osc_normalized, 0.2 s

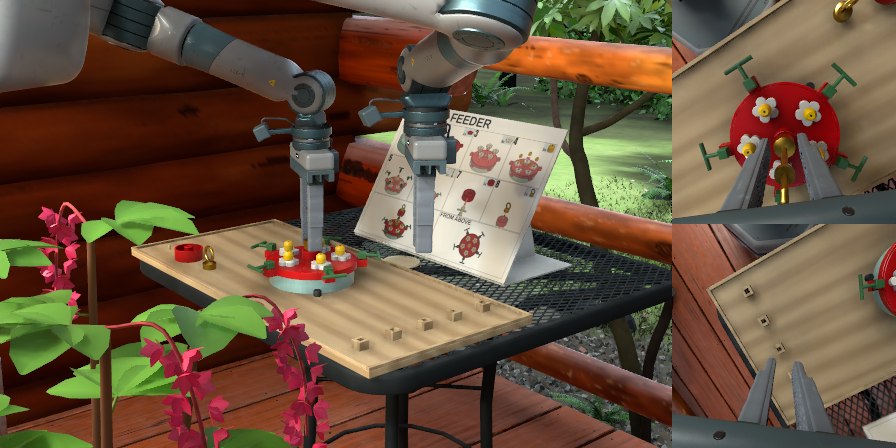R 449 -461 879, 1 0 -100, 85 52 0, 22. L 554 -202 815, 0 0 -100, 71 71 0, 36. Camera -816 -1031 1292, 84 48 -27, 50 -87 0

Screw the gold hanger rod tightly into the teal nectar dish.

[0.000, 0.000, 0.000, 0.000, 0.000, 0.000, 0.66, 0.000, 0.002, -0.002, 0.000, 0.000, 0.662, 0.44]
